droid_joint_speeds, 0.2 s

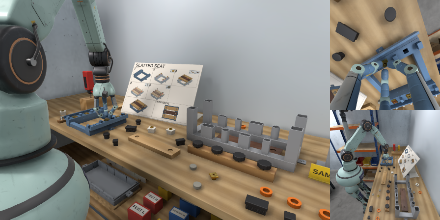R joints -35 37 108 -6 31 -78, 386 276 63, 0 0 -100, -47 88 0, 13, tips 0 -15 147, 12 7 147, -13 7 147. Torso joints 307. Base. Camera -114 -464 354, 74 60 -30, 62 -78 -2

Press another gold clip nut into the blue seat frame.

[0.00, 0.04, 0.00, -0.01, -0.04, 0.00, 0.91, 0.000, 0.000, 0.000, 0.000, 0.000, 0.000, 0.000, 0.000, 0.000, 0.000, 0.000, 0.000, 0.00]
